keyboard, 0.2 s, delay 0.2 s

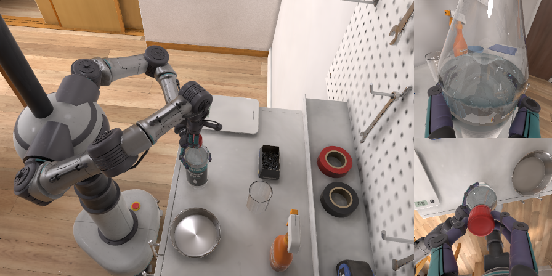R -21 758 518, 0 100 0, -23 0 -97, 26, tips 0 -22 95, 8 15 96, -8 15 97. L -20 870 512, 38 17 -91, -92 0 -39, 60, tips 0 34 96, 8 -38 98, -8 -37 97. Camera 997, 1 82 57, 100 -1 0

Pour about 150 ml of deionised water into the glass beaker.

R> d3 q8 x14 L> x15
